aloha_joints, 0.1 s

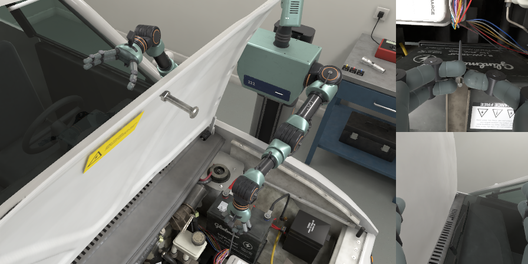R joints 79 10 72 21 -67 67, 796 -277 1474, 98 16 -7, 18 -95 26, 126, tips 0 -75 146, 12 74 147, -12 74 147. L joints 64 -6 31 -3 -90 95, 707 172 904, 8 -1 -100, 0 -100 1, 2, tips 0 11 129, 12 -5 128, -12 -12 131. Torso joints 709. Camera 1393 377 2059, -63 -36 -69, -53 84 5
[1.112, -0.106, 0.540, -0.048, -1.574, 1.661, 0.02, 0.000, 0.011, 0.129, 0.012, -0.005, 0.128, -0.012, -0.012, 0.131, 1.384, 0.175, 1.262, 0.369, -1.161, 1.163, 1.00, 0.000, -0.075, 0.146, 0.012, 0.074, 0.147, -0.012, 0.074, 0.147, 0.709]

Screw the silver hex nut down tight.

[1.122, -0.106, 0.518, -0.045, -1.567, 1.597, 0.00, 0.000, 0.005, 0.125, 0.012, -0.003, 0.127, -0.012, -0.005, 0.128, 1.384, 0.175, 1.262, 0.369, -1.161, 1.163, 1.00, 0.000, -0.075, 0.146, 0.012, 0.074, 0.147, -0.012, 0.074, 0.147, 0.709]
